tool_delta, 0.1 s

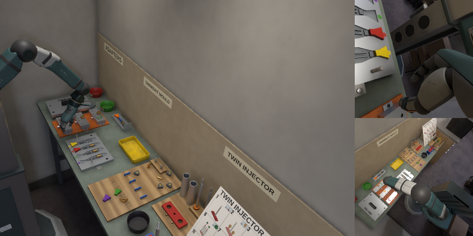R -490 988 1245, -22 96 18, -41 7 -91, 22, tips 15 21 124, 15 73 125, 6 43 74. Base. Camera 1069, 7 57 82, 99 -12 0

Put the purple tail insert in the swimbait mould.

R499499500494505510501t500500500i500500500m500500499 B500500500
